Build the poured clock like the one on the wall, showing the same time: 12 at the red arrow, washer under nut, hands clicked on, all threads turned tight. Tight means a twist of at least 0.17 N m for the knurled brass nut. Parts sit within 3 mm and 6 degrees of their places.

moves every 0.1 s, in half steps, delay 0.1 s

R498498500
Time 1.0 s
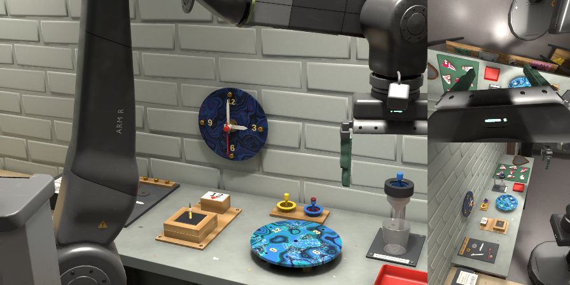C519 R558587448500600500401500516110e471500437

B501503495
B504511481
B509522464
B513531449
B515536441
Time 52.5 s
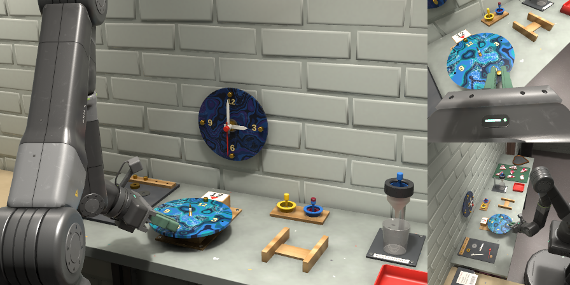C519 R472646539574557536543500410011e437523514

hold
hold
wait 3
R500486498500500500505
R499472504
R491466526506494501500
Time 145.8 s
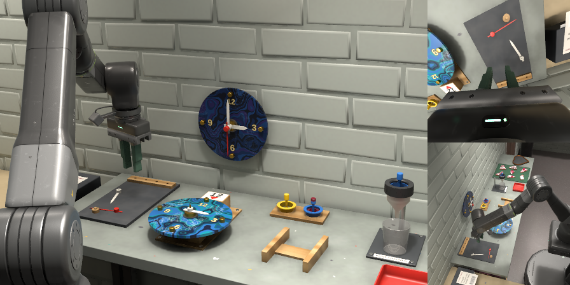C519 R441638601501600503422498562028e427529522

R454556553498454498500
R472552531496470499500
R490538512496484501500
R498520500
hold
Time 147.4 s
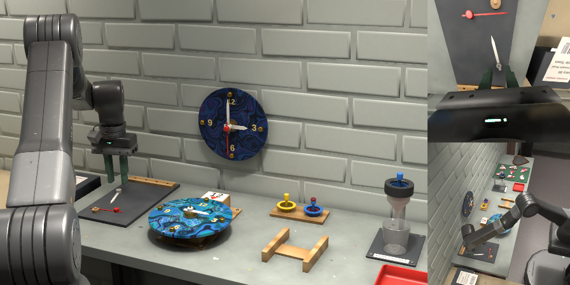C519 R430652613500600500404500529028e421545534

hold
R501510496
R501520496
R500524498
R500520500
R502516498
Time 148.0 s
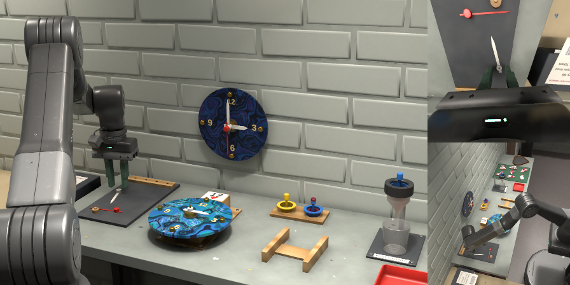C519 R430655613500600500404500529028e421546535

R502512498
R502506498
R500500498
hold
hold
R502498498500500500472
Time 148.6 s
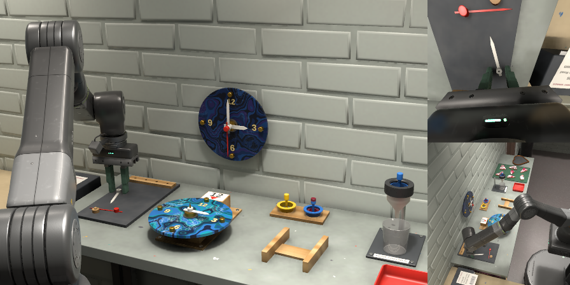C519 R430658613500600500404500529028e421548536

hold
hold
hold
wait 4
R500486498
R501472496502496500500
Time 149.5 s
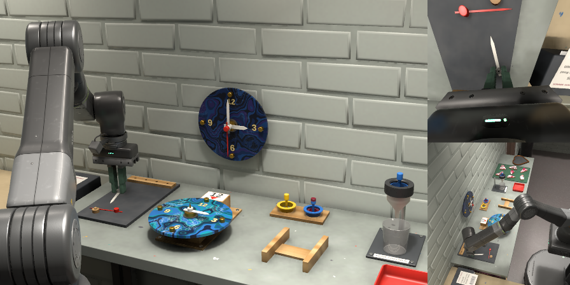C519 R430658613500600500404500529012e421548536

R506450490504480499500
R514436481506458501500
R529434463506436499500
R542440446503422497500
R546454439501416496500
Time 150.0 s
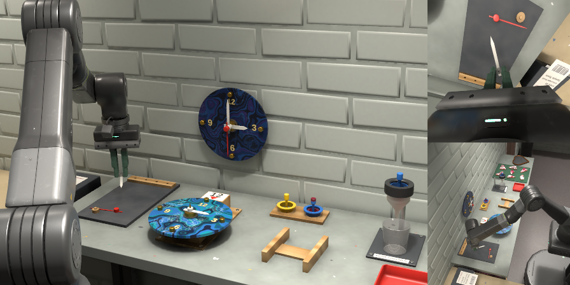C519 R434644607500600504400500491012e423537529

R547470441499414496500
R547480443499412496500
R545486443499412496500
R543488444499414494500
R543492444499414494500
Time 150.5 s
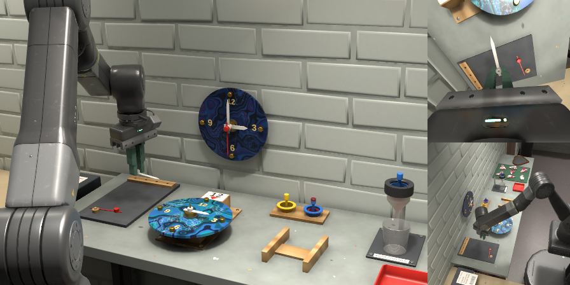C519 R447637592500600504440503420012e430525517

R543494444499414496500
R543496444497414497500
R545498443497414497500
R545498441499414496500
R548498439500416498500
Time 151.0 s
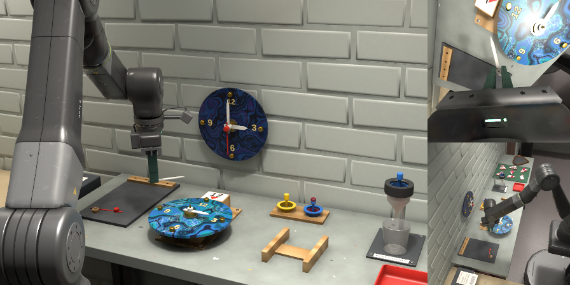C519 R459636576500600503518503402012e435518509

R551498434498420498500
R554500429497426497500
R554502429497434497500
R543506444496452499500
R529510463496472501500
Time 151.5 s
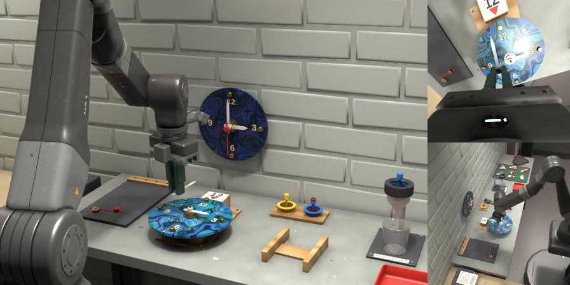C519 R472636560501600502574501433012e442513500

R513508483
R503502493
hold
R500498498500500500500
hold
hold
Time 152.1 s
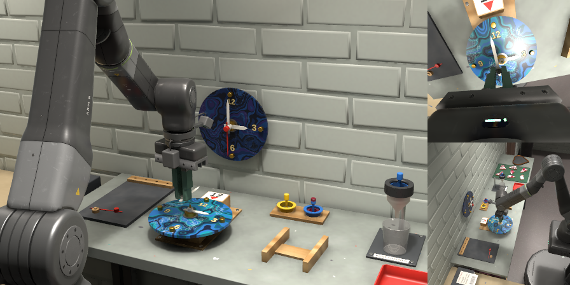C519 R476638555500600500582500443012e444513499

hold
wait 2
R511502502500496500500
R521504504500494500500
R517508503
R506510499
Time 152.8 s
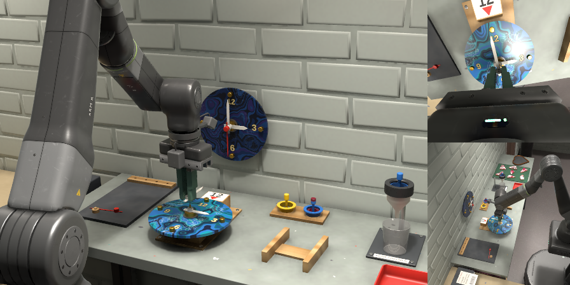C519 R479639556500600500583500445012e446514500

R500512498
R500514498
R500516498
R500514498
R500508498
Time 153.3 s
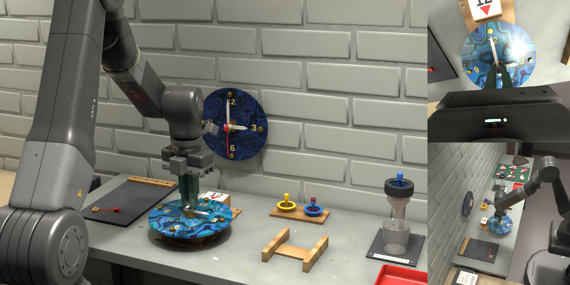C519 R480643556500600500583500445012e447516503

hold
hold
R500502498
R500506498
R500508498
R500510498
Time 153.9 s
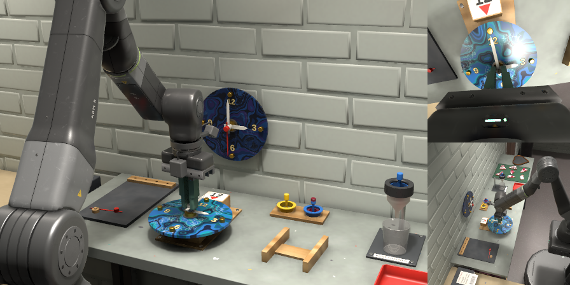C519 R480644556500600500583500445012e447516504

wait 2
R500506498
R500502498
R500496498
R500492498
hold
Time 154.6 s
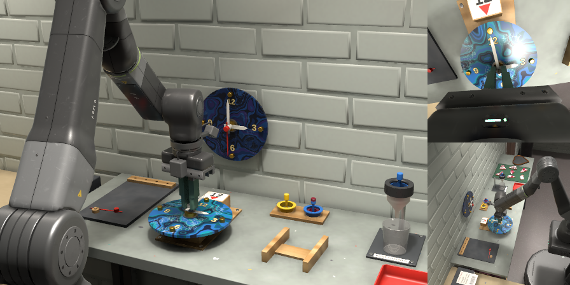C519 R480644556500600500583500445012e447516504

hold
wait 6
R500500498
R500502498
R500502498
hold
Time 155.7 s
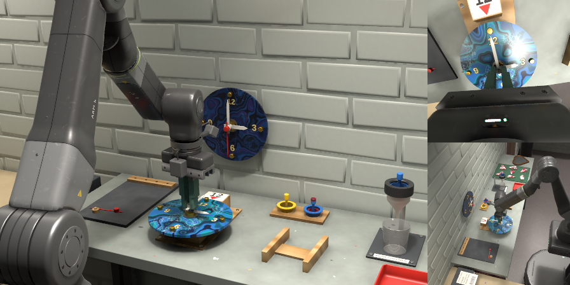C519 R480644556500600500583500445012e447516504

hold
hold
hold
R498498498
hold
hold
R498500498500500500510
R498500498500500500508
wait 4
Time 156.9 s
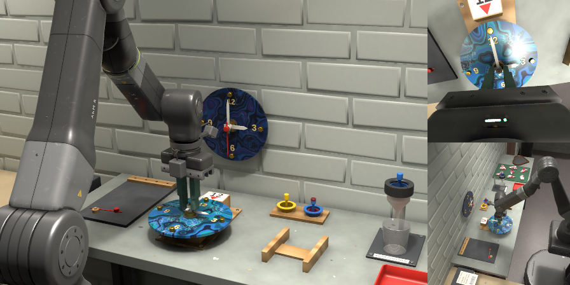C519 R479644556500600500583500445020e447516504

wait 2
R500484498500500500508
R498470500502502500500
R480466510504510499500
R456470524504522499500
R435480539504540499500
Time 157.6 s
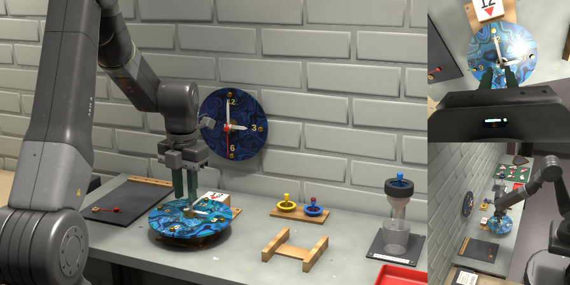C519 R476639558500600501580501440028e445514501

R422492545504556501500
R420498546505564503500
R423500543503568503500
R427504542503572503500
R427508542503574505500
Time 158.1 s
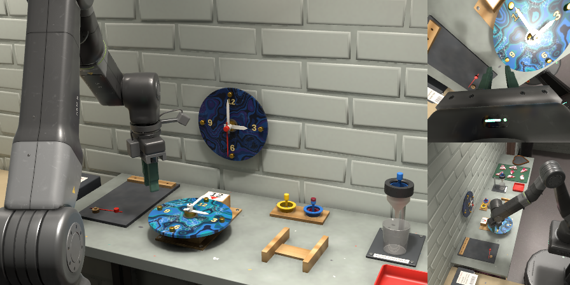C519 R455637571501600504535503406028e435515504

R427514542501572506500
R427520542499570504500
R432536537498566502500
R443550531497558503500
R465546518495540503500
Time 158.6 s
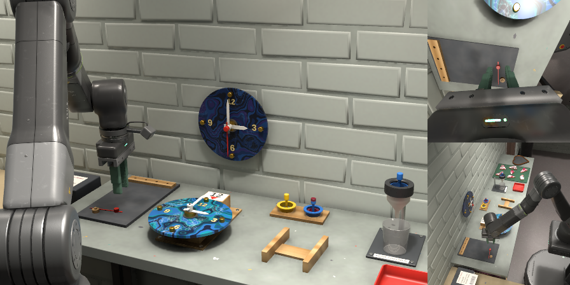C519 R436645582501600503470503405028e425521513

R487534507496522501500
R498518500498510500500
hold
R501500496
hold
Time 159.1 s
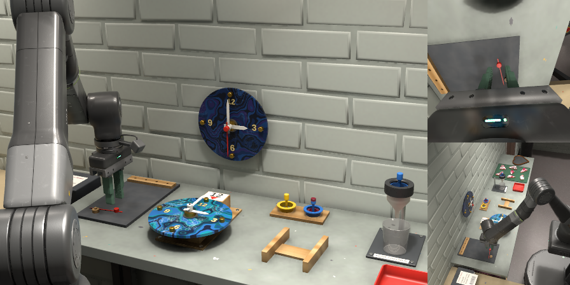C519 R433651584500600500455500410028e422527520

R500498498
hold
R502500498
R502510498
R501518496500502500500
